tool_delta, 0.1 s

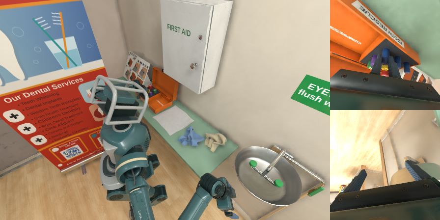R 264 754 208, 57 82 -3, 7 0 100, 110. L -212 858 1122, 21 86 46, -91 0 41, 19. Base. Camera 935, -3 69 73, 100 4 0

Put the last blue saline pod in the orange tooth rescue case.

L502500504499501499495 B500500500
